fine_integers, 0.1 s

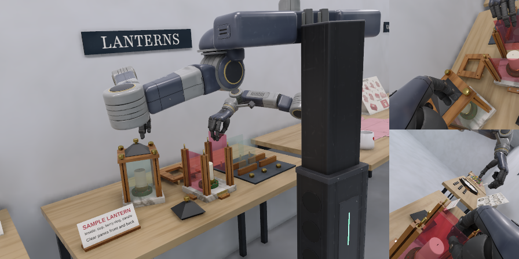R 464 -11 222, -12 33 -94, -33 87 35, 0, tips 20 54 113, 21 64 126, 3 61 125, -10 40 66, -22 39 60. L 411 341 325, 0 -1 -100, -85 52 0, 62, tips 15 -8 125, 24 -85 125, 6 -85 126, -10 -40 66, -21 -39 60. Base. Camera -669 716 591, 86 -46 -23, -49 -87 -8
46431,-1105,22233,5436,-29858,-5485,0,2019,5415,11312,2102,6424,12637,344,6105,12511,-965,4019,6630,-2158,3913,6006,41148,34079,32531,15343,-27335,95,6227,1479,-793,12467,2394,-8511,12539,606,-8528,12555,-983,-4000,6607,-2093,-3933,5959,0,0,0

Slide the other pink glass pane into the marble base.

46523,-1111,19771,5336,-29968,-5421,0,2115,6505,10573,2080,5674,12436,372,5698,12356,-1016,4021,6583,-2062,3863,5943,41138,34063,32537,15343,-27336,94,6218,1490,-738,12465,2392,-8529,12539,602,-8546,12557,-991,-3994,6585,-2130,-3935,5892,0,0,-1
